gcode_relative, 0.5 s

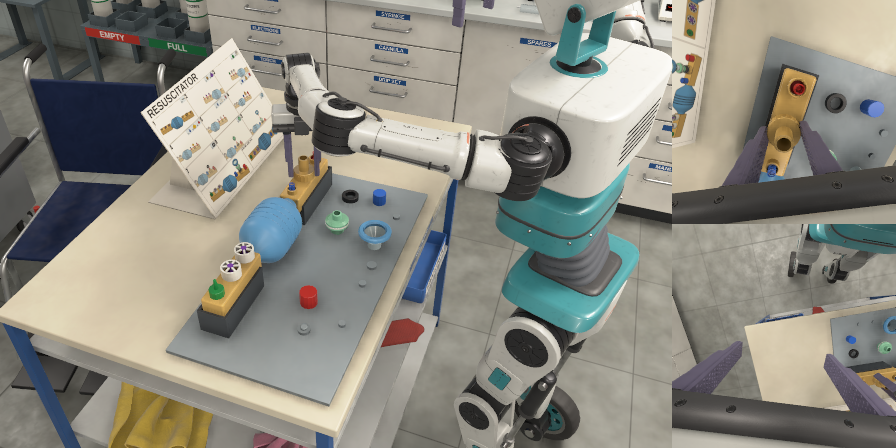R 406 -211 403, 0 0 -100, 0 100 0, 128. L 575 209 111, 0 0 -100, -73 -68 0, 50. Base. Camera -293 1119 984, 50 -59 -64, -77 -64 -1

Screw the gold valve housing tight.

T2 G91 G1 X0.0 Y0.4 Z-0.2 A-0.2 B-0.1 C-61.7 S44.7
